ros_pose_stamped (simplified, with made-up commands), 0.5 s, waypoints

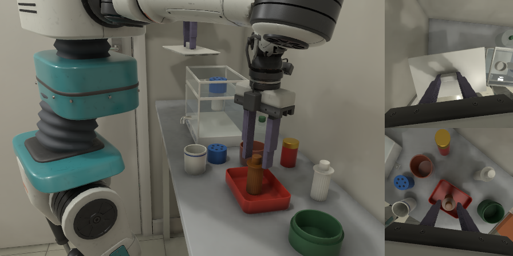R 298 -345 96, 0 0 -100, -1 -100 0, 50. L 555 263 271, 0 0 -100, -23 -97 0, 49. Base. Camera -216 -767 420, 57 74 -37, 80 -60 2
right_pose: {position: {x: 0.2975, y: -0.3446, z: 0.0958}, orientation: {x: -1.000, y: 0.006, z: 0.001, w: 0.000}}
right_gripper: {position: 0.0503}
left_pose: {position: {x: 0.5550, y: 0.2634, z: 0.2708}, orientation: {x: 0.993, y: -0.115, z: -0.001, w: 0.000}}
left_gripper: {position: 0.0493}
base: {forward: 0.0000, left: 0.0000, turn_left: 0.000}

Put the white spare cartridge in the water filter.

right_pose: {position: {x: 0.3088, y: -0.3558, z: 0.1202}, orientation: {x: -1.000, y: -0.001, z: 0.001, w: -0.001}}
right_gripper: {position: 0.0564}
left_pose: {position: {x: 0.5549, y: 0.2634, z: 0.2714}, orientation: {x: 0.993, y: -0.115, z: -0.001, w: 0.000}}
left_gripper: {position: 0.0393}
base: {forward: -0.0004, left: 0.0000, turn_left: 0.000}
